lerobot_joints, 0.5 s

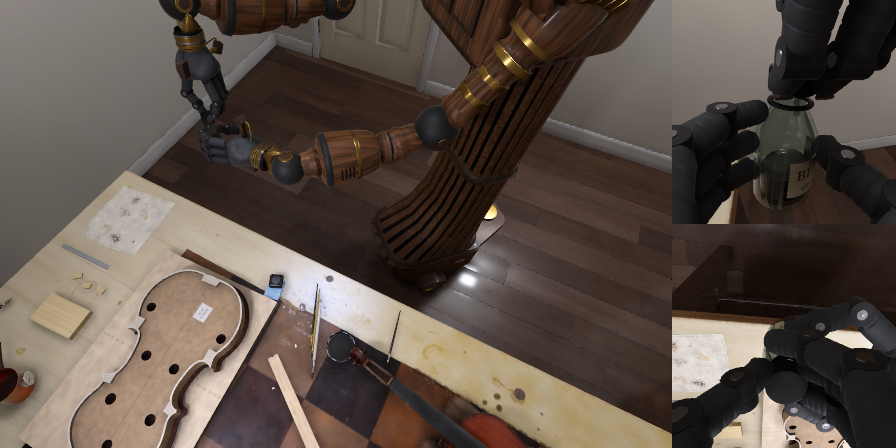R joints 55 -15 52 2 -101 -134, 722 -39 255, 8 20 -98, -84 55 4, 15, tips 0 -16 145, 23 -3 142, 0 16 146, -23 16 145. L joints 23 -7 65 78 -47 -8, 728 -11 205, 63 -77 -9, -77 -61 -19, 34, tips 0 28 145, 23 -19 146, 0 -24 146, -23 -25 146. Torso joints 933. Camera 634 698 847, -15 -50 -85, -95 30 0
{"right_j1.pos": 55.1, "right_j2.pos": -14.7, "right_j3.pos": 51.6, "right_j4.pos": 2.0, "right_j5.pos": -100.6, "right_j6.pos": -134.4, "right_grip.pos": 12, "right_thumb_x.pos": 0.0, "right_thumb_y.pos": -16.2, "right_thumb_z.pos": 144.7, "right_index_x.pos": 23.0, "right_index_y.pos": -2.7, "right_index_z.pos": 141.7, "right_middle_x.pos": 0.0, "right_middle_y.pos": 16.1, "right_middle_z.pos": 145.8, "right_ring_x.pos": -23.0, "right_ring_y.pos": 16.0, "right_ring_z.pos": 145.3, "left_j1.pos": 23.4, "left_j2.pos": -7.4, "left_j3.pos": 64.6, "left_j4.pos": 77.5, "left_j5.pos": -47.3, "left_j6.pos": -8.3, "left_grip.pos": 27, "left_thumb_x.pos": 0.0, "left_thumb_y.pos": 27.6, "left_thumb_z.pos": 144.5, "left_index_x.pos": 23.0, "left_index_y.pos": -19.2, "left_index_z.pos": 145.7, "left_middle_x.pos": 0.0, "left_middle_y.pos": -24.4, "left_middle_z.pos": 146.5, "left_ring_x.pos": -23.0, "left_ring_y.pos": -24.8, "left_ring_z.pos": 145.7, "t1.pos": 932.8}

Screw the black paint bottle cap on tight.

{"right_j1.pos": 54.3, "right_j2.pos": -15.3, "right_j3.pos": 53.1, "right_j4.pos": 1.4, "right_j5.pos": -101.3, "right_j6.pos": -105.6, "right_grip.pos": 0, "right_thumb_x.pos": 0.0, "right_thumb_y.pos": 9.1, "right_thumb_z.pos": 131.6, "right_index_x.pos": 23.0, "right_index_y.pos": -5.9, "right_index_z.pos": 139.6, "right_middle_x.pos": 0.0, "right_middle_y.pos": 2.9, "right_middle_z.pos": 140.7, "right_ring_x.pos": -23.0, "right_ring_y.pos": -6.0, "right_ring_z.pos": 135.3, "left_j1.pos": 23.3, "left_j2.pos": -7.3, "left_j3.pos": 64.8, "left_j4.pos": 77.5, "left_j5.pos": -47.2, "left_j6.pos": -8.0, "left_grip.pos": 16, "left_thumb_x.pos": 0.0, "left_thumb_y.pos": -2.6, "left_thumb_z.pos": 132.2, "left_index_x.pos": 23.0, "left_index_y.pos": -4.1, "left_index_z.pos": 140.3, "left_middle_x.pos": 0.0, "left_middle_y.pos": -7.2, "left_middle_z.pos": 141.4, "left_ring_x.pos": -23.0, "left_ring_y.pos": -10.2, "left_ring_z.pos": 141.3, "t1.pos": 932.8}
